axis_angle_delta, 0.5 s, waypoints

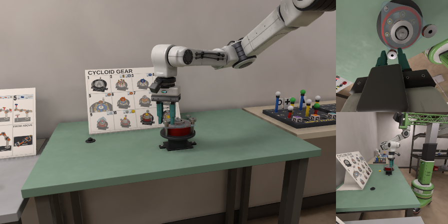R 561 365 117, 0 0 -100, -44 -90 0, 32. Base. Camera -262 557 389, 93 -22 -28, -24 -97 -1

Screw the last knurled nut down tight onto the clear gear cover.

position: 4.2 -2.6 4.3; rotation: 0.01 -0.01 1.00 9.5; gripper: 4.4
base: 0.0 0.0 0.0
